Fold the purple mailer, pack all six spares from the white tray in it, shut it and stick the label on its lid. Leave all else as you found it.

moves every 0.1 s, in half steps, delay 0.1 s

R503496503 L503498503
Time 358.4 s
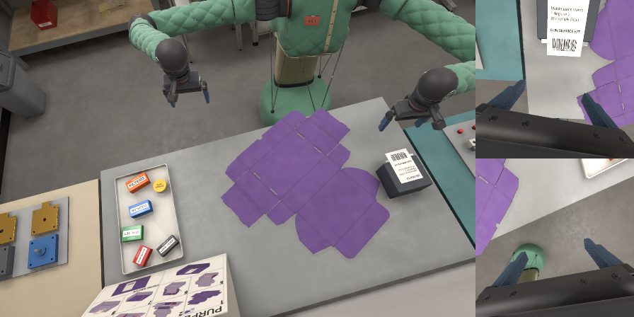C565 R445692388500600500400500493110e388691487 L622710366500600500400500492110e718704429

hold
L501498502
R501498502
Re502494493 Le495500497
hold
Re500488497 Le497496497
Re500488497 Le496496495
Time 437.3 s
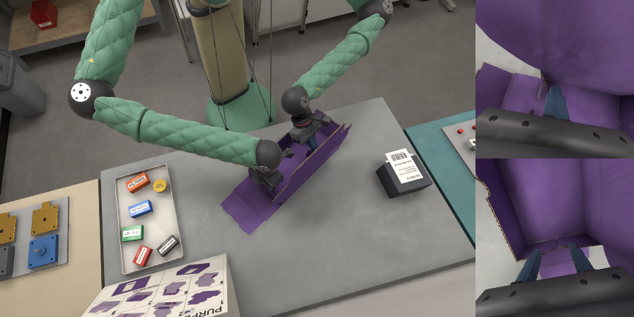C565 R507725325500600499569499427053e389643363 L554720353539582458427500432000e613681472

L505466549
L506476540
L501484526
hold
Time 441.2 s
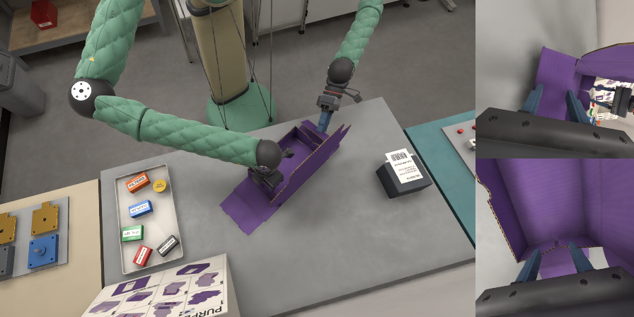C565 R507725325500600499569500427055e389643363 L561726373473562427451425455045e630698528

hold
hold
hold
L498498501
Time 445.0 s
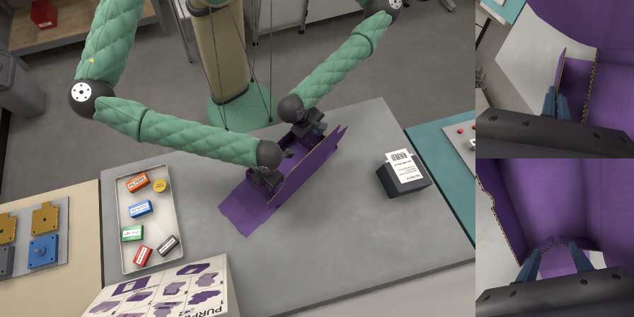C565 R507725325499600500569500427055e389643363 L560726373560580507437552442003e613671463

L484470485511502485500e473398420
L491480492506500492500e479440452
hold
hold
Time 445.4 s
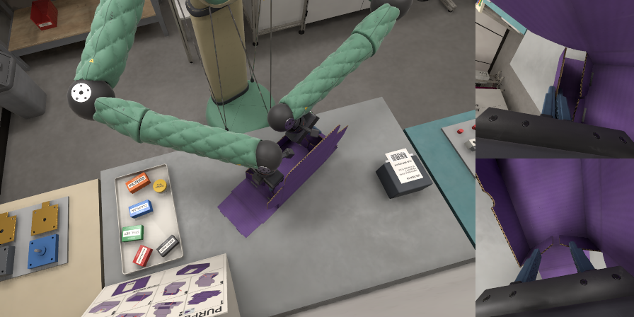C565 R507725325499600500569500427055e390643363 L558722370567573513443563447003e609652449

R501516504
hold
hold
hold
L492486497495502504500e494480487
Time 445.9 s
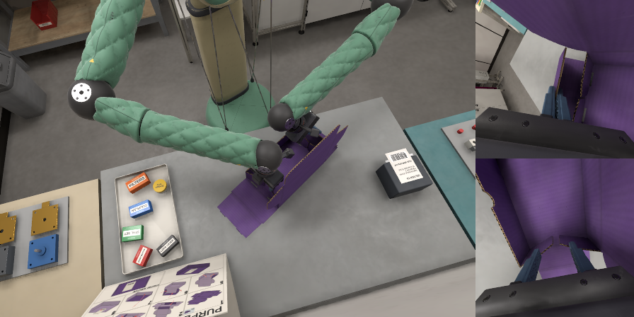C565 R507725325499600500569500427055e389643363 L558722370567573513443562447003e609652448

L485474492492502507500e499456480
L480468486489502509500e497444476
L478472484489502509500e496448477
L476474481489502509500e492446475
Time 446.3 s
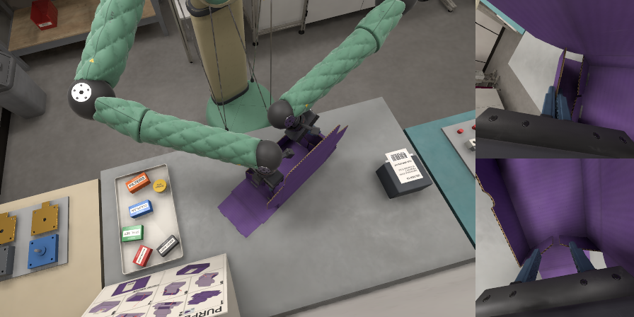C565 R507725325499600500569500427055e389643363 L556719368564576511440558444003e610644446

L474480480489502509500e486446472
L473482478491502508500e481450472
L476488481491502508500e482456476
L485494489e487474485
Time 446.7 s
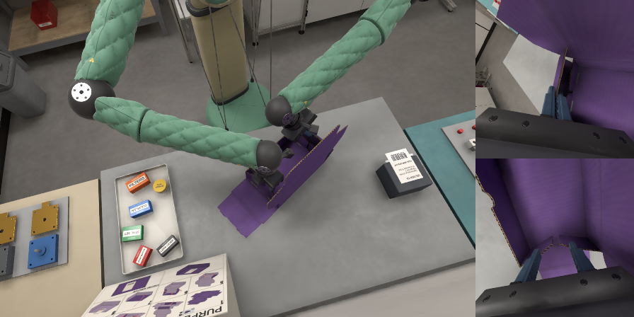C565 R507725325499600500569500427055e390643363 L551714364560580507438552441003e608633441

L494500500494502505500e496496495
L513504515489502512500e530508522
L529508530482502519533e563512548
L538516538478502524500e576518563
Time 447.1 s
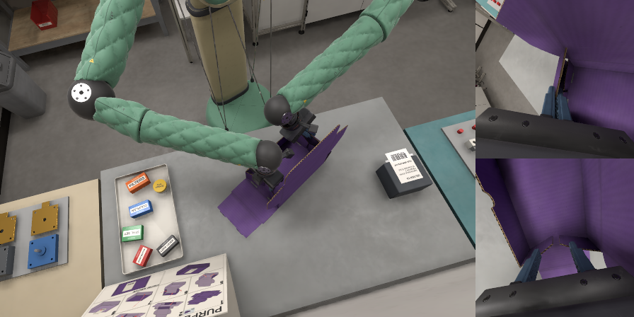C565 R507725325499600500569500427055e390643363 L550713363557582504436547440003e610629441

L536514538477502525500e576520569
L525480529471502533500e584512581
L517446525463500540514e594506599
L529448533460500545500e602514623
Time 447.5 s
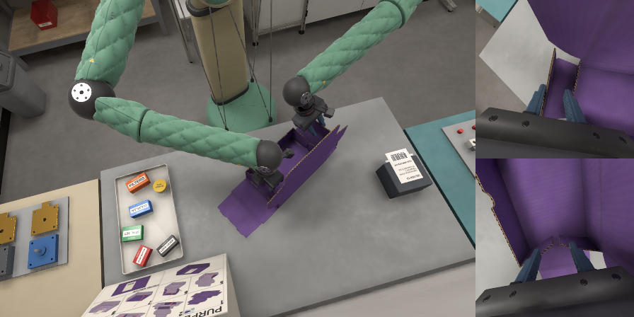C565 R507725325499600500569501427055e389643363 L557714370541591488428524434036e627631456

L549476547460500545500e602532647
L564498556460500548500e599546671
L563514554460502548500e581554679
L547538542458502547500e554572665
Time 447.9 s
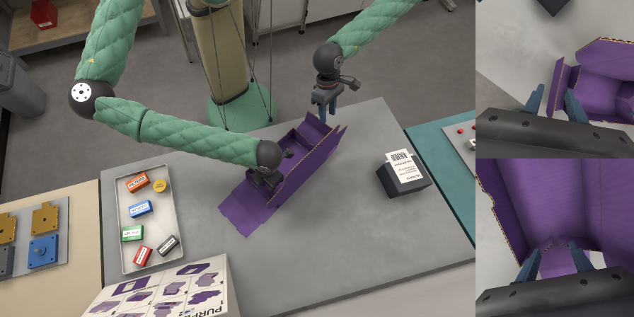C565 R507725325499600500569500428055e389643363 L565708378511592462428481433042e649635485

L525560523457500545503e526582636
L509564511465500539500
L507552508472500529500
L503526503485500516500
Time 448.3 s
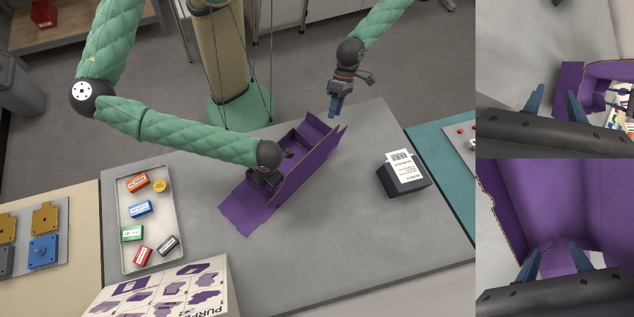C565 R507725325499600500569500427055e389643363 L572718384484578439439443444044e657649514

L500512503
hold
hold
hold
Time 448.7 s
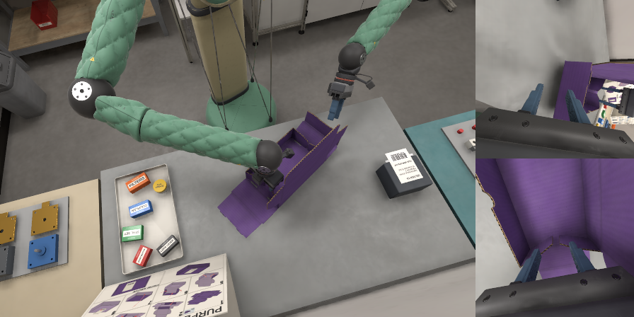C565 R507725325499600500569500427055e389643363 L573722384479572434444436448045e656654520

L500498503
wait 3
L485518489491500508500
L470536478483500514500
L462534472485500516500
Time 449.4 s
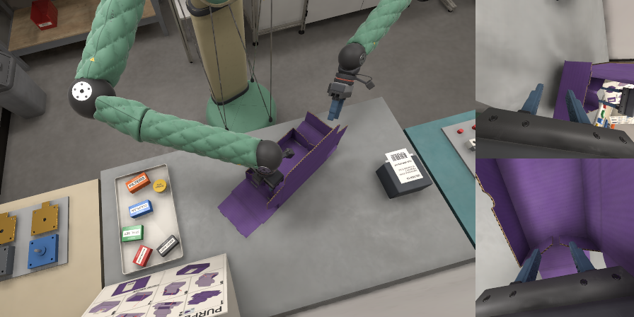C565 R507725325499600500569500428055e389643363 L572723383477570433445434449045e656656520

L462514469491500511500e473540475
L467502471494498505500e478524466
L468498472
L471494475
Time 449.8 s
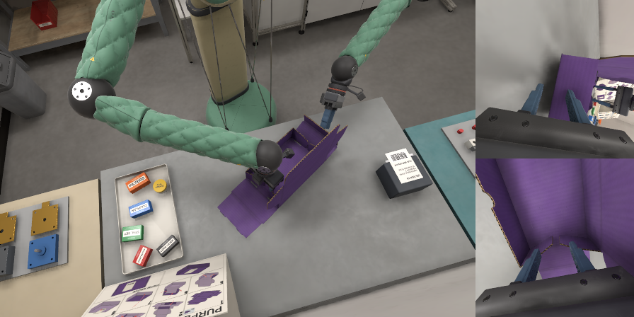C565 R507725325499600500569501427055e389643363 L564727377472563427451426455045e650666517

L471490475
L471488475
L469486474499498498500
L469484474500498494500
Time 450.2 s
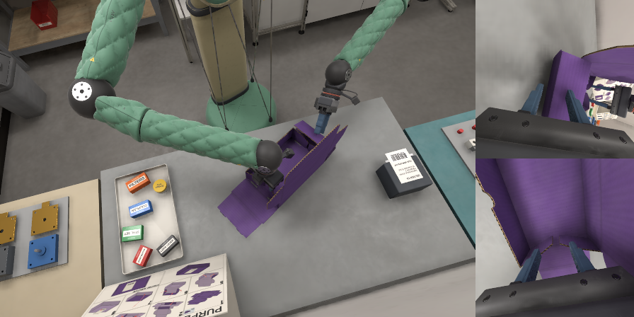C565 R507725325499600500569500427055e389643363 L558726371473562427451425455045e647669511

L472486477503496492500e479498449
L472486477508498488500
L473488478512500484500
L476492481515500481500
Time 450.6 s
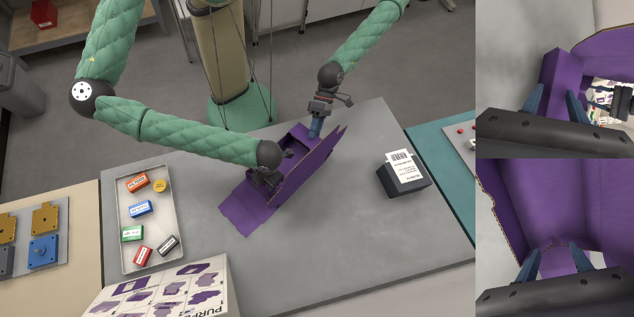C565 R507725325499600500569500427055e390643363 L552723366477565428448429452045e643669503

L480496483517500483500
L488496489512500490500
L495496497
hold
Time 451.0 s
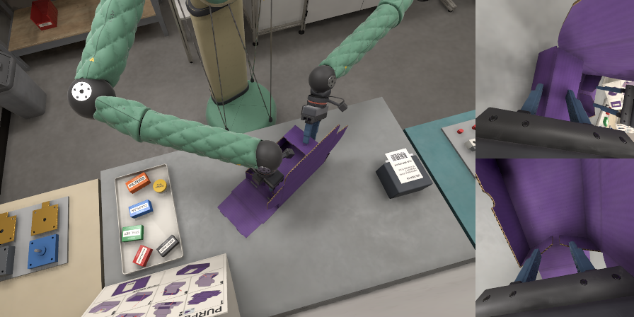C565 R507725325499600500569501427055e390643363 L548723362485575435441441446045e640664491

L500498503500500500500
hold
hold
hold
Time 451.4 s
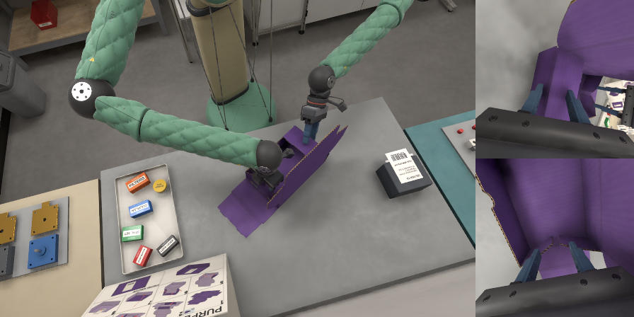C565 R507725325499600500569500427055e389643363 L548723362486575435440441445045e640664490

L497500497508500488503
L495504494517498474504e478466432
L492506491524496466500
L495510494524496463500
